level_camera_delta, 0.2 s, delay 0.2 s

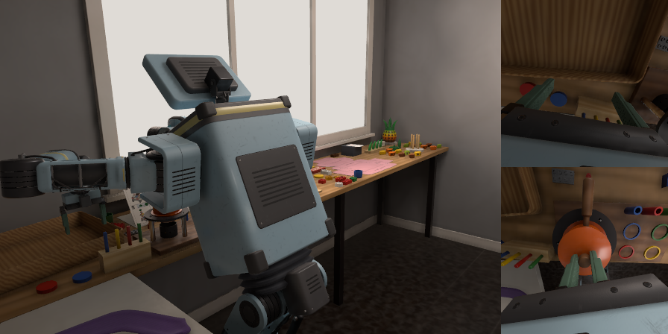R -339 388 1354, 0 100 -1, 53 1 85, 21. L -579 455 1201, 1 100 1, 76 -1 65, 109. Base. Camera 584, -1 22 97, 100 4 0

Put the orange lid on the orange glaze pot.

R500514500500500500495 L500500500 B500500500
